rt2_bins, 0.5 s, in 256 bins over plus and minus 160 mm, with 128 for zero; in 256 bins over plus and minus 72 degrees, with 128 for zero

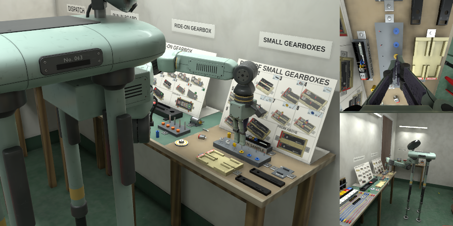R 643 -71 68, 1 0 -100, -100 1 -1, 0. Base. Camera -285 -774 628, 60 71 -37, 76 -65 -1

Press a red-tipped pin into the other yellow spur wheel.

0 128 128 121 128 128 128 255 128 128 128
